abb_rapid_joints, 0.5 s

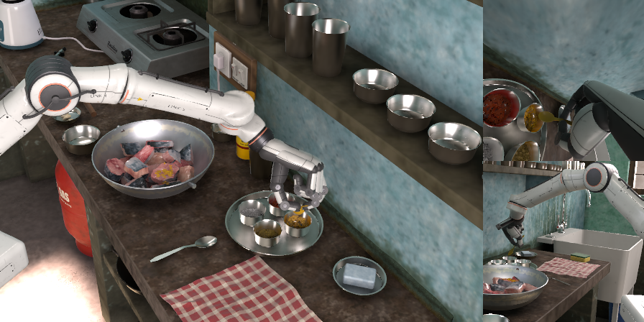R joints 42 46 68 -69 46 33, 569 -639 903, -32 -34 -88, 54 -83 12, 0, tips 24 52 155, 26 76 157, 9 63 91, -14 60 82, -31 58 74. Torso joints 454. Camera -538 -1079 1896, 71 39 -58, 50 -87 2
MoveAbsJ [41.8,46.5,67.6,-68.7,45.8,32.7], vmax, fine, tool0;
g_MoveTo 0.0;
Set_thumb [24.5,52.2,154.5];
Set_index [26.2,76.3,157.2];
Set_middle [9.0,62.9,91.5];
Set_ring [-14.2,60.3,81.8];
Set_little [-31.0,58.0,74.4];
Set_torso [454.2];

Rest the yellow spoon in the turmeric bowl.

MoveAbsJ [41.6,48.5,68.3,-70.0,43.4,36.6], vmax, fine, tool0;
Set_thumb [25.3,56.1,152.8];
Set_index [26.9,72.3,155.0];
Set_middle [9.0,63.0,91.9];
Set_ring [-14.3,60.3,81.6];
Set_little [-30.4,58.5,74.5];
